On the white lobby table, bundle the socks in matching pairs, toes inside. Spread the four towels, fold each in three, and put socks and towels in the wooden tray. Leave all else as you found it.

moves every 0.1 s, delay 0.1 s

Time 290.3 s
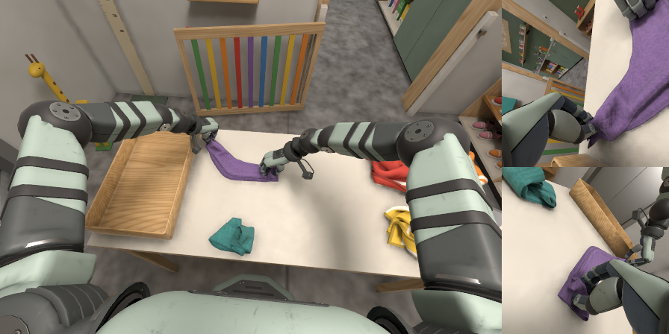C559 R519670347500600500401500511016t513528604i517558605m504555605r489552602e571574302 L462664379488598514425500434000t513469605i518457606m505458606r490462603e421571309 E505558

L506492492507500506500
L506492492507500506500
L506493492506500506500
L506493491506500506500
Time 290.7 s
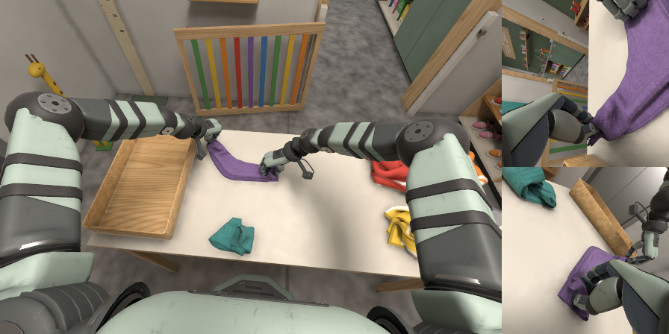C559 R518670347500600500401500511016t513528604i517558605m504555605r489552602e571574302 L464661376480595524425501434000t513469605i518457606m507458606r490462603e420567309 E505558

L506492491507500505500
L506492491507500505500
L507495491506500506500
L508498491506500506500
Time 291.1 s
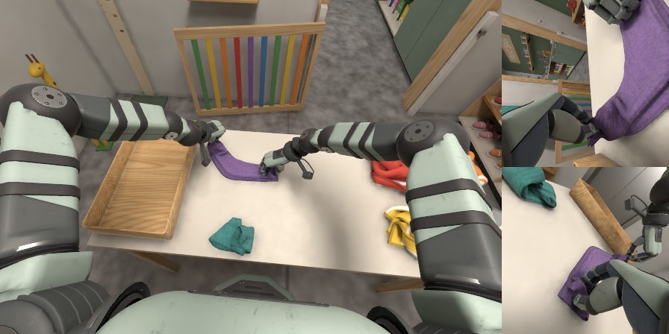C559 R518670347500600500401500511016t513528604i517558605m504555605r489552602e571574302 L467657373473590533425501434000t513469605i518457606m507458606r490462603e421563309 E505558

L509498491506500505500
L508498490506500505500
L508498490506500505500
L508498490506500505500
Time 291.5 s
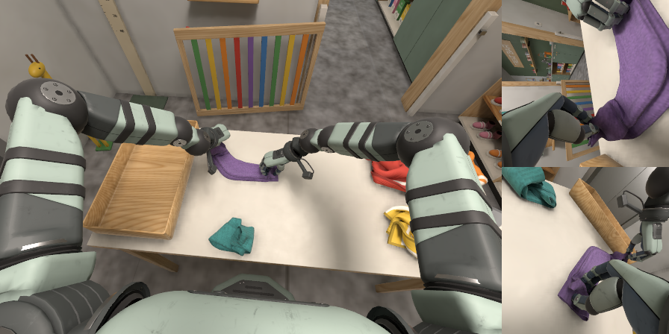C559 R518670347500600500401500511016t513528604i517558605m504555605r489552602e571574302 L470657370466585541425501434000t513469605i518457606m507458606r490462603e425562310 E505558

L509498490506500505500
L508498491506500505500
L508500491505500504500
L508502491505500504500
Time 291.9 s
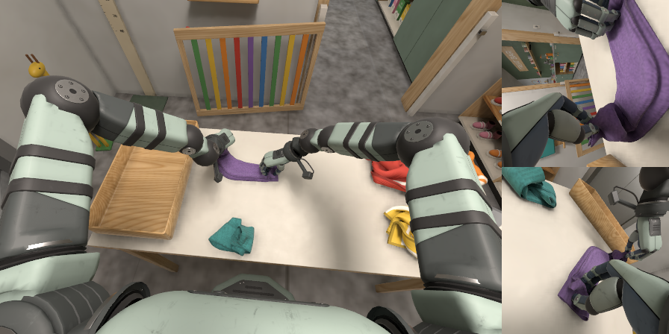C559 R518670347500600500401500511016t513528604i517558605m504555605r489552602e571574302 L473656366460578548424502434000t513469605i518457606m507458606r490462603e429562311 E505558

L509502491505500504500
L509502491504500504500
L509502491504500504500
L508502491505500504500
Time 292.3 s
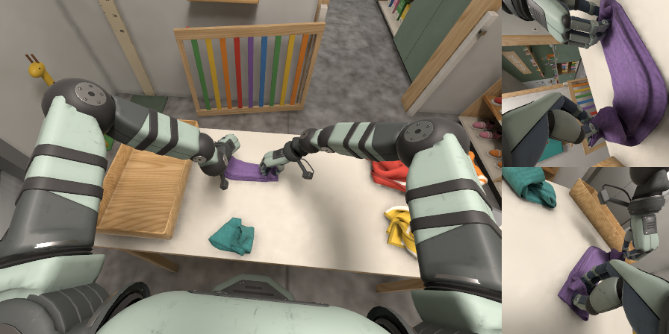C559 R518670347500600500401500511016t513528604i517558605m504555605r489552602e571574302 L476657363456573553424501435000t513469605i518457606m507458606r490462603e434564313 E505558

L509502491505500504500
L508502492504500503500
hold
L501500498
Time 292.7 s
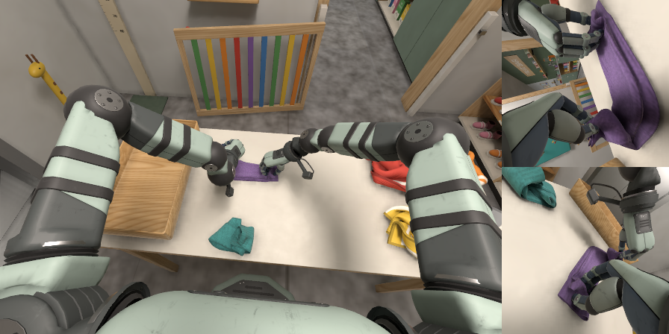C559 R518670347500600500401500511016t513528604i517558605m504555605r489552602e571574302 L480658360453567557424502435000t513469605i518457606m507458606r490462603e438567314 E505558

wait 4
L500499500
hold
L500500500
hold
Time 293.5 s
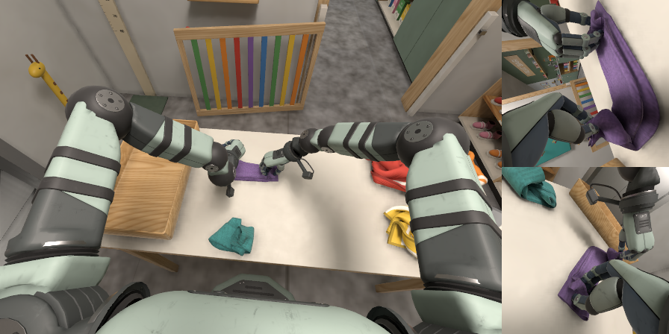C559 R518670347500600500401500511016t513528604i517558605m504555605r489552602e571574302 L480658360453567557424502435000t513469605i518457606m507458606r490462603e439568314 E505558

hold
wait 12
L502501497501500501500
L505503494502500502500
L507504493502500502500
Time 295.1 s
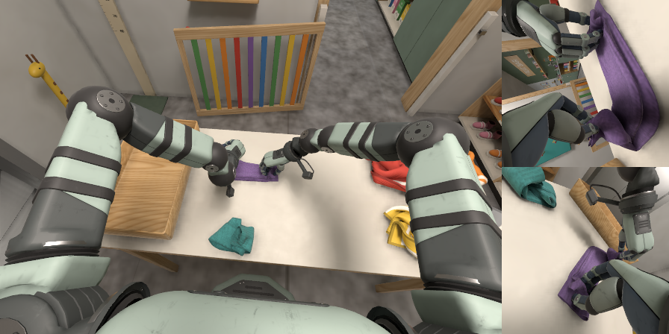C559 R518670347500600500401500511016t513528604i517558605m504555605r489552602e571574302 L480658360452566558424502435000t513469605i518457606m507458606r490462603e440569314 E505558

L507504493502500501500
L506504494502500501500
L505505494502500501500
L505505495
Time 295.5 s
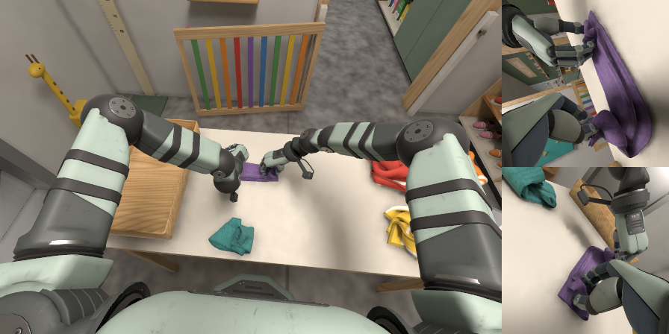C559 R518670347500600500401500511016t513528604i517558605m504555605r489552602e571574302 L483660358451564559424502435000t513469605i518457606m507458606r490462603e442573314 E505558

L504506495
L504505496
L504506495
L504506495
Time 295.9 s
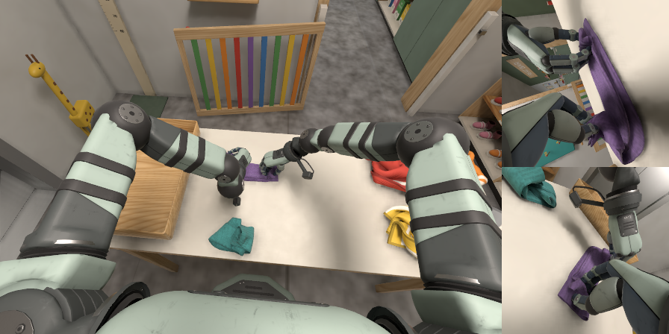C559 R518670347500600500401500511016t513528604i517558605m504555605r489552602e571574302 L484663356451563560424502435000t513469605i518457606m507458606r490462603e444576314 E505558

L504505496
hold
L501501498
hold
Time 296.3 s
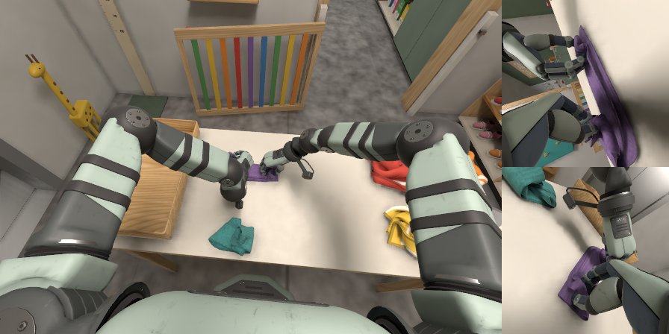C559 R518670347500600500401500511016t513528604i517558605m504555605r489552602e571574302 L486665355451563560424502435000t513469605i518457606m507458606r490462603e445578314 E505558

hold
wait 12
Lt503471486i498517492m497509495r500498500
Lt501486494i500502499m497500498r499489502
Lt499508500i500486501m498487500r499481501
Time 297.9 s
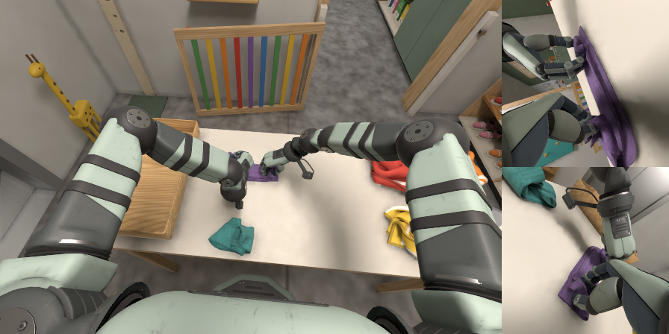C559 R518670347500600500401500511016t513528604i517558605m504555605r489552602e571574302 L486665355451563560424502435000t513468604i518456606m503458605r489459603e445579314 E505558

Lt499519500i499478500m500478500r499475499
Lt499522500m500480500r500482499
Lt500515500i500487498r501491499
Lt500505500i500496499r501496499
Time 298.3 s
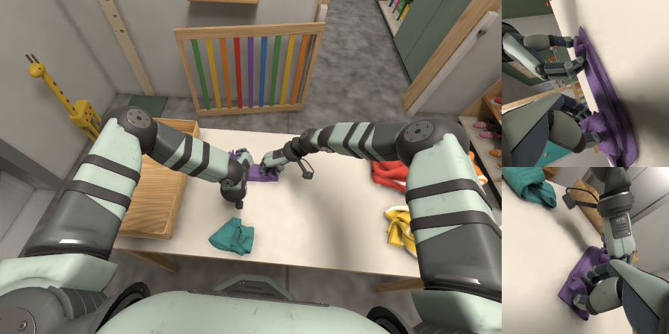C559 R518670347500600500401500511016t513528604i517558605m504555605r489552602e571574302 L486665355451563560424502435038t512486604i517436606m503436605r489436603e445579314 E505558

Lm500498500
Lr500498500
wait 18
L501495498499500500500e494501500
L502491497498500498500e490498500
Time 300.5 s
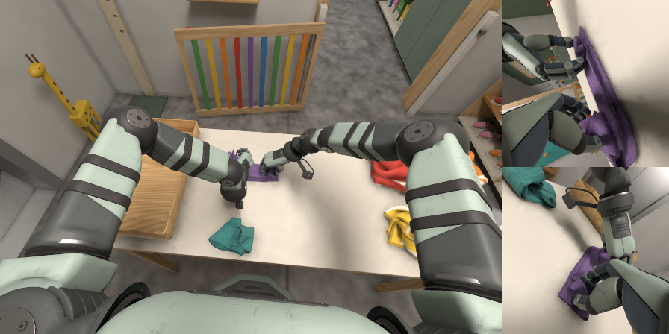C559 R518670347500600500401500511016t513528604i517558605m504555605r489552602e571574302 L486665355451563560424502435040t512487605i518435605m503435605r489434602e444579314 E505558

L502490497497500497500e492494500
L502489497497500497500e494492500
L502490497497500498500
L501490497496500498500
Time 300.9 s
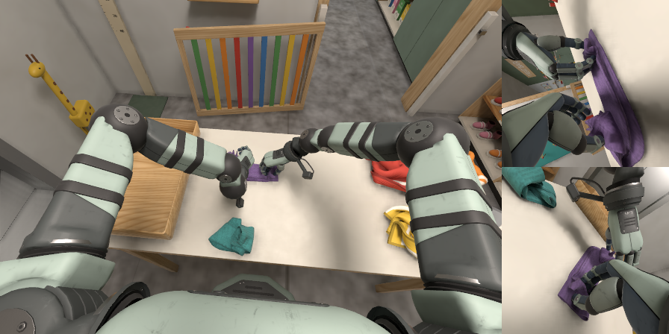C559 R518670347500600500401500511016t513528604i517558605m504555605r489552602e571574302 L487661354453567557424502435040t512487605i518435605m503435605r489434602e441577314 E505558

L496490499492503497500
L491490502487506495500
L489490504485508494500
L489489504485509494500
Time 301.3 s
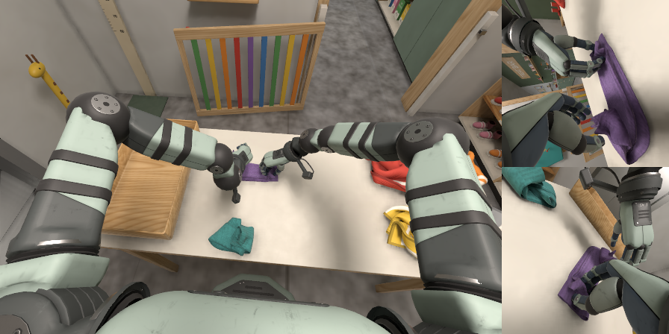C559 R518670347500600500401499511016t513528604i517558605m504555605r489552602e571574302 L485658354458575551422498438040t512487605i518435605m503435605r489434602e435569313 E505558

L489489504485509495500
L490490504485508495500
L490490504485508494500
L490490504485509494500
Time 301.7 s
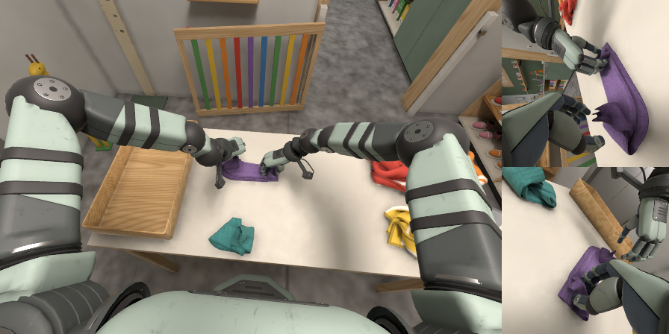C559 R518670347500600500401500511016t513528604i517558605m504555605r489552602e571574302 L482654355471588537414493449040t512487605i518435605m503435605r489434602e424560310 E505558

L489493504487511493500
L489497504490512491500
L489500504492512490500
L490500504493512490500
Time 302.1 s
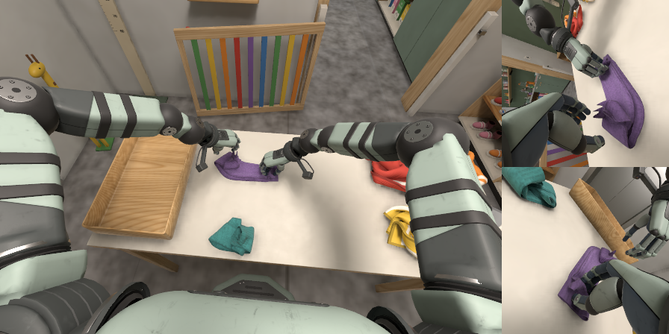C559 R518670347500600500401500511016t513528604i517558605m504555605r489552602e571574302 L478651357485596524407494465040t512487605i518435605m503435605r489434602e416559306 E505558

L490500504493513490500
L490499505493513490500
L490499505492513490500
L491500504492512490500
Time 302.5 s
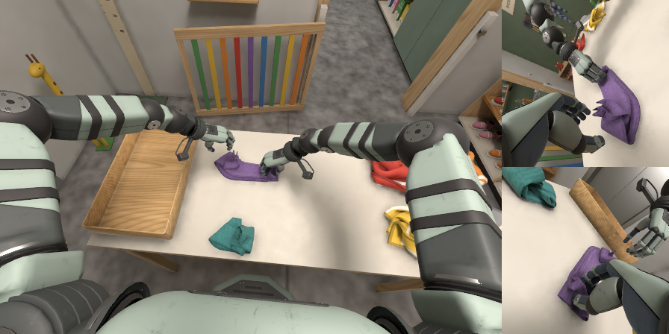C559 R519670347500600500401500511016t513528604i517558605m504555605r489552602e571574302 L474651359503599515402506483040t512487605i518435605m503435605r489434602e412563305 E505558

L491500504492512490500
L491499504493512491500
L495499502496508494500
hold
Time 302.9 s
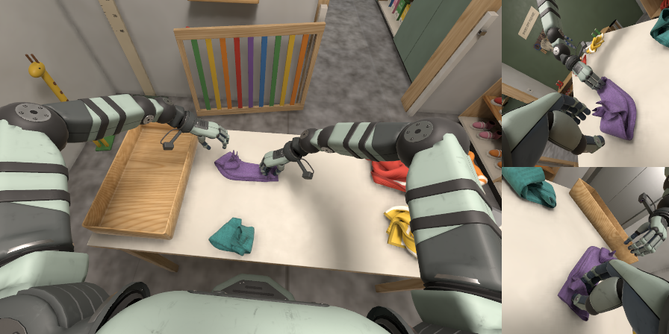C559 R519670347500600500401500511016t513528604i517558605m504555605r489552602e571574302 L470651361519598502402519499040t512487605i518435605m503435605r489434602e414570306 E505558

hold
L500499498
hold
hold
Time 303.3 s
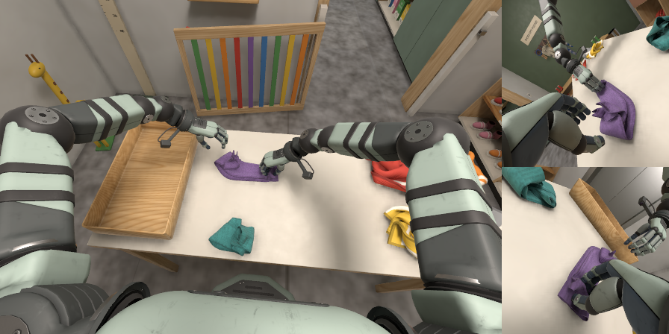C559 R518670347500600500401500511016t513528604i517558605m504555605r489552602e571574302 L469651361521598500402521501040t512487605i518435605m503435605r489434602e414572307 E505558

hold
hold
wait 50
R501500499t500499500m500501500r500501500 L511499502500501498500t500496500i500503500m500503500r500503500
R501499499500500501500t500496501i500502500m500503500r500504500 L522499505500502496500t500493500i500507500m500507500r500507500
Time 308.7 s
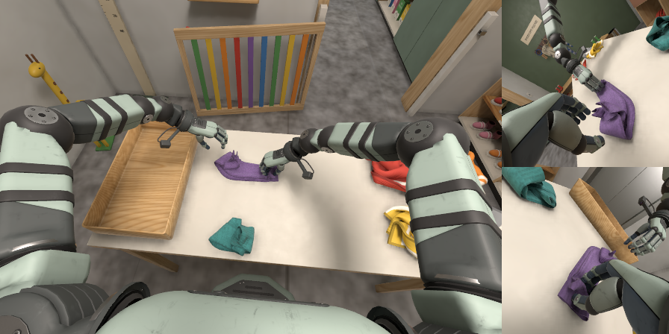C559 R519670347500600500401500511016t513528604i517558605m504555605r489552602e571574302 L470651361521598500402521501040t512487605i518435605m503435605r489434602e414572307 E505558

R501498499500499502500t500492501i500503500m500505500r500508500 L527500506500502496500t500490500i500510500m500510500r500510500
R501497499500499502500t500491500m500506500r500508500 L527499506500502496500t500489500i500511500m500511500r500511500
R500496499m500505500r500506500 L527499506500502495500t500489500i500511500m500511500r500511500
R500496499500499501500 L525500506500502495500t500496499i500503499m500501499r500506500
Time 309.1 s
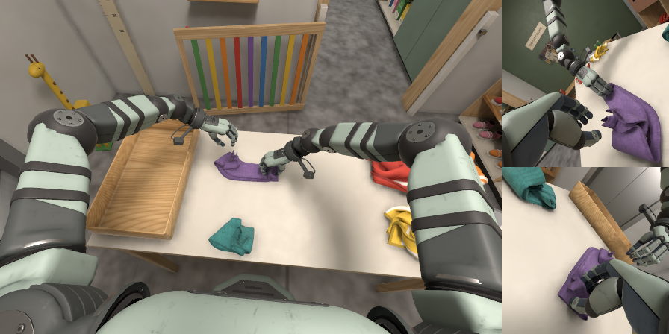C559 R519669346498600500401498510027t513520605i517560605m504560605r489560602e572574301 L481651364527596499404527504018t512476605i518446605m503446605r489445602e420576309 E505558

R500497499m500501500 L519505503500502496500t501487496i500508498m500504499r500505500
R500498499500500501500 L513510501500502498500t500499500i500502500m500503500
L510513499500502499500t500499500i500500501m500501500
L510513498501502498500t501491497i500505498m500503499
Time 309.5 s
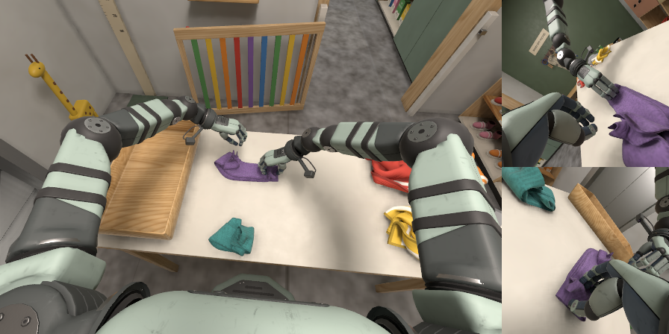C559 R518668347496600500401496510030t513518604i517561605m504561605r489561602e572574301 L489655366532595497406532507006t513469604i518452605m503451605r489451603e429584311 E505558

L510512498t500501501i500500501m500501500
L508512499500501499500t500496499i500503499m500502500
L502508497t501491497i499507498m500504499
R501500499 L494505494t500503501i500499500m500500501
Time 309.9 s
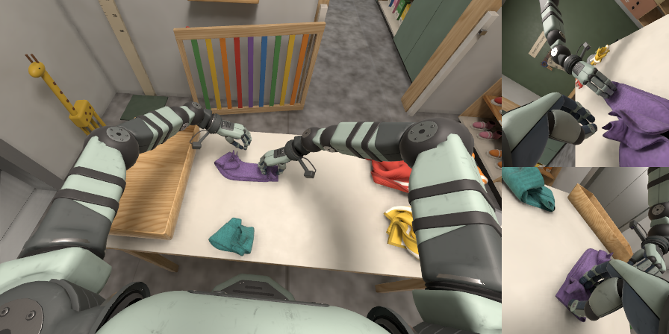C559 R518668346496600500401496510030t513518604i517561605m504561605r489561602e572574301 L492661365534594496406534509000t513464603i517455604m503453605r489452602e434589311 E505558

L489502493m500499501
R500500498 L488502493
L489502493
R500500499 L490503493
